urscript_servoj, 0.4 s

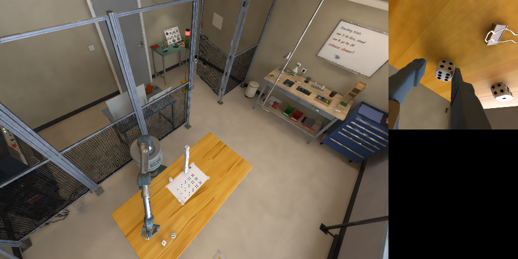R joints 35 83 55 -21 21 37, 661 -474 41, 24 -32 -92, 80 60 0, 57. Torso joints 381. Base. Camera 963 -366 1926, -39 47 -79, 71 70 8
servoj([0.6037, 1.4408, 0.9553, -0.3673, 0.3723, 0.6394])
rq_move(93)
set_torso([0.381])
set_base([0.000, 0.000, 0.0000])

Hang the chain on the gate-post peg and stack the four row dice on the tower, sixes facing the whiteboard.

servoj([0.6082, 1.5071, 0.8631, -0.3456, 0.3902, 0.6115])
set_base([0.000, 0.000, 0.0001])
